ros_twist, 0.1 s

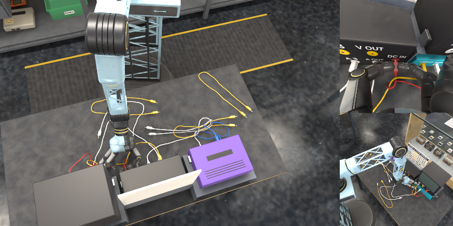R 800 9 66, 76 9 -64, 24 -96 15, 5, tips 0 -16 159, 30 124 157, 0 12 162, -30 126 156. Base. Camera 1095 137 1374, -41 5 -91, 0 100 6

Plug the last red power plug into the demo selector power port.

twist: {linear: {x: 0.000, y: 0.002, z: 0.010}, angular: {x: 0.01, y: -0.04, z: -0.04}}
gripper: {position: 0.000}
thumb: {thumb_x: 0.000, thumb_y: -0.028, thumb_z: 0.030}
index: {index_x: 0.000, index_y: -0.040, index_z: 0.035}
middle: {middle_x: 0.000, middle_y: 0.041, middle_z: 0.051}
ring: {ring_x: 0.000, ring_y: -0.033, ring_z: 0.027}
cmd_vel: {linear: {x: 0.000, y: 0.000}, angular: {z: 0.00}}
